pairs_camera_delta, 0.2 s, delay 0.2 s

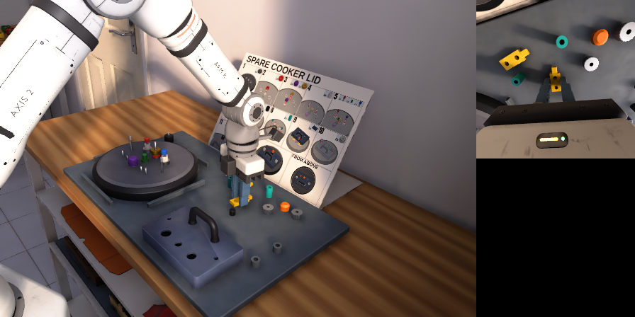R 4 90 927, -3 87 48, 54 42 -73, 20. Base. Camera 557, 3 -87 -48

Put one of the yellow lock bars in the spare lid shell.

position x=-1 y=-6 z=-3 grip=-19 | base forward=+0 left=+0 turn_left=+0.0
